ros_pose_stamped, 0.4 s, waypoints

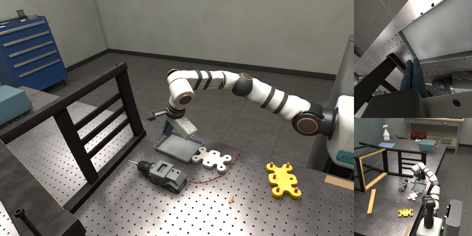R 310 -625 83, -3 -43 -90, 27 86 -42, 3. Camera 876 -182 627, -68 -47 -56, -51 86 -10
pose: {position: {x: 0.3104, y: -0.6246, z: 0.0832}, orientation: {x: 0.137, y: 0.966, z: -0.221, w: 0.014}}
gripper: {position: 0.0028}

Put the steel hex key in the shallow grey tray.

pose: {position: {x: 0.2987, y: -0.6231, z: 0.0651}, orientation: {x: 0.120, y: 0.970, z: -0.208, w: -0.025}}
gripper: {position: 0.0000}
